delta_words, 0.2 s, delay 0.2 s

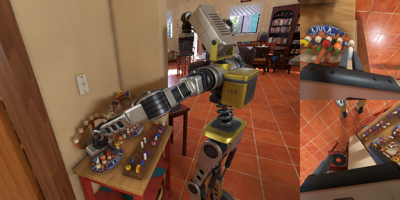R 240 127 1142, 0 100 0, -72 0 -69, 110. L -298 561 637, -34 91 25, -59 -1 -81, 14. Base. Camera 1456, -2 38 92, 100 6 0

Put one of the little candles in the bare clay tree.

R right 0 L down 9 tipaway 0 close 3 B500500500
